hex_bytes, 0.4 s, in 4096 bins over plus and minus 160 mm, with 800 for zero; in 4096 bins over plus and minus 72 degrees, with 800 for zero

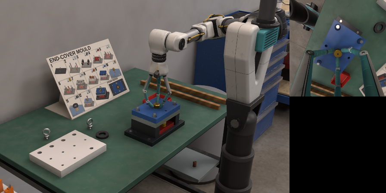R 72 760 1561, 0 100 0, -80 0 61, 27, tips 0 -19 200, 17 10 200, -18 11 200. Base. Camera 1735, 1 42 91, 100 -3 0

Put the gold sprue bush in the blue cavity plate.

800800800800800800BCB80078A80287784380579B841804800800800
